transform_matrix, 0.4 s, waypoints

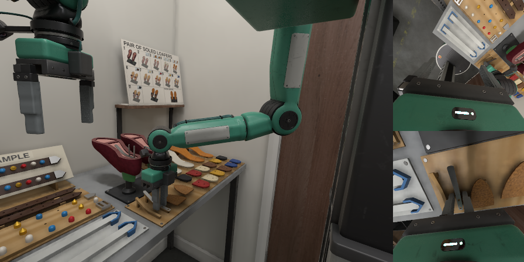R 357 -59 17, 0 0 -100, 2 -100 0, 21. L 340 193 301, 0 0 -100, 50 -86 0, 110. Base. Camera -37 343 353, 55 -82 -18, -83 -56 5
right matrix: 1.000 0.016 0.000 0.357 0.016 -1.000 -0.001 -0.059 0.000 0.001 -1.000 0.017; gripper: 0.021
left matrix: 0.864 0.503 -0.002 0.340 0.503 -0.864 -0.002 0.193 -0.003 0.001 -1.000 0.301; gripper: 0.110
base: 0.000 0.000 0.000

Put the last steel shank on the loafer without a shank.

right matrix: 1.000 0.016 -0.001 0.357 0.016 -1.000 -0.001 -0.059 -0.001 0.001 -1.000 0.018; gripper: 0.000
left matrix: 0.864 0.503 -0.001 0.340 0.503 -0.864 -0.002 0.193 -0.002 0.001 -1.000 0.301
